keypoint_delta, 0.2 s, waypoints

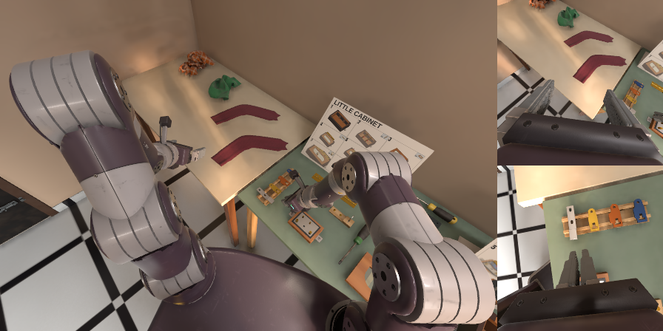R 150 771 392, -32 88 35, 74 0 67, 10. L -201 550 473, 17 66 73, 96 5 -27, 94. Base. Camera 860, 0 81 59, 100 0 0

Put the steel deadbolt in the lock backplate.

R497501503499502495505502501 L501499498499501501499500501 B500499500
